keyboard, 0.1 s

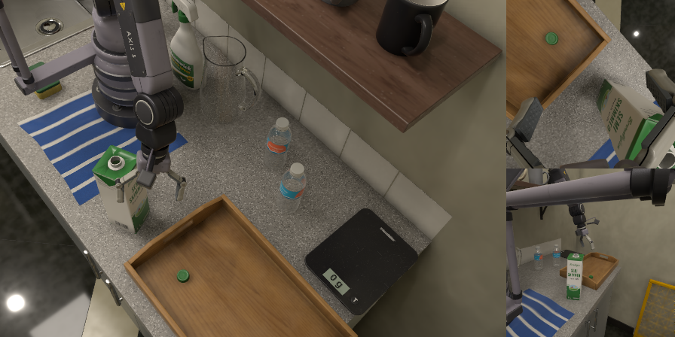R -122 797 445, -12 94 -31, -96 -18 -19, 92. Camera 1031, 7 83 55, 100 -8 0

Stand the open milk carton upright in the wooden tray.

> a15 r7 w17 k1 e7 l2
